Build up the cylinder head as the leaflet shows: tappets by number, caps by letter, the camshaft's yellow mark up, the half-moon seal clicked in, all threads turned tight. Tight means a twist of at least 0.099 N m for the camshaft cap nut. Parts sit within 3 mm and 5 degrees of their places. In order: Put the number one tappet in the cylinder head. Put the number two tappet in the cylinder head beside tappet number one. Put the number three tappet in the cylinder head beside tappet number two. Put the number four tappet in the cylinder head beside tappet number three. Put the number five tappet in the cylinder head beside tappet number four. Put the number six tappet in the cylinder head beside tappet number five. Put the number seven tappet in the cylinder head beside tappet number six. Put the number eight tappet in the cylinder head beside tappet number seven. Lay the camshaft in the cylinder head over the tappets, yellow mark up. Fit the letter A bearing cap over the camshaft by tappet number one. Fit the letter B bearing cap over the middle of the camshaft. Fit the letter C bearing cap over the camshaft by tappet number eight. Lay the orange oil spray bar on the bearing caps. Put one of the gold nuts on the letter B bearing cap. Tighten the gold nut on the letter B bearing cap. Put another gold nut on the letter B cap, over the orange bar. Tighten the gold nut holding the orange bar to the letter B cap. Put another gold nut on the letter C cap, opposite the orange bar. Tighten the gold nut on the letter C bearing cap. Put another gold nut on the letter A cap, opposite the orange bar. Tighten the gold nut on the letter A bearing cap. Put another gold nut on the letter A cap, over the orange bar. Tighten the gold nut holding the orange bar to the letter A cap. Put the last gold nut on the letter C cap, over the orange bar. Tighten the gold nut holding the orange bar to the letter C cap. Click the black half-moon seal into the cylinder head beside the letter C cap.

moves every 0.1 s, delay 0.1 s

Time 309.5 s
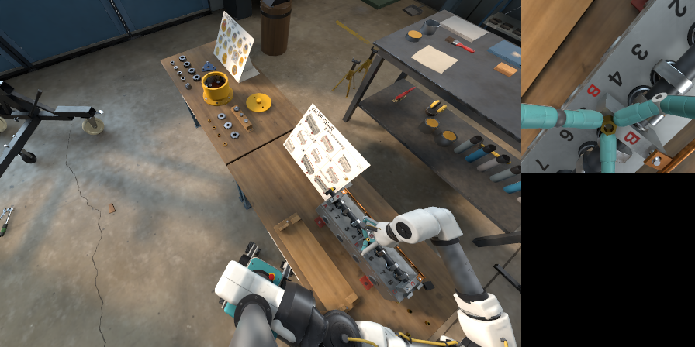C563 R605709277500600500580500560011t500489668i511506668m489506668e637656197

R499500500500576500500t500505496i493496495m509495495
R499499499500576500500t500507495i490495494m510494494
R499499499500576500500t500507496i491495495
R499498499500576500500m509495495e499497495
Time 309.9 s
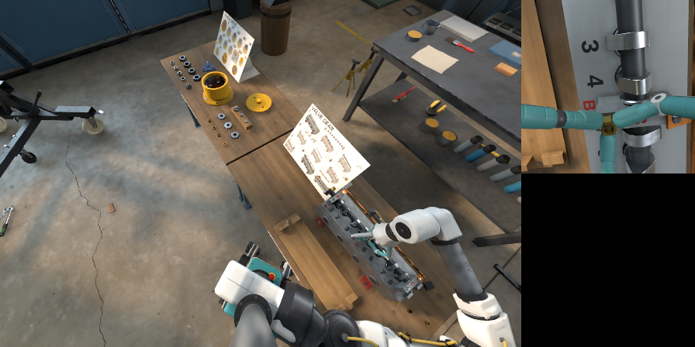C563 R605709277500600500598500481009t500490666i510506667m490505667e637656197

R498498499500577500500m509496495
R498498499500577500500
R498498499500576500500
R499498499500576500500
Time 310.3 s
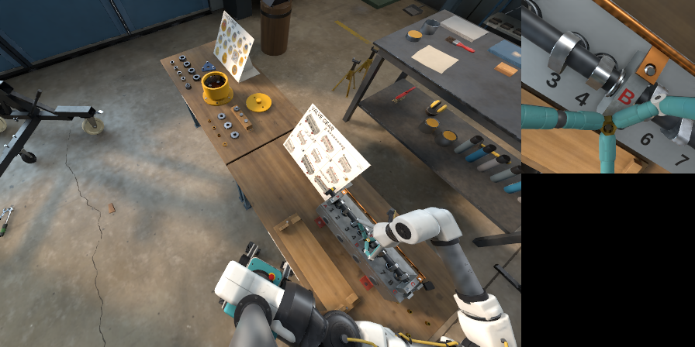C563 R605709277500600500550500413009t500490666i510505667m490505667e637655197

R499499499500576500500
R499499499500577500500e499497496
R498498499500577500500
R498498499500576500500
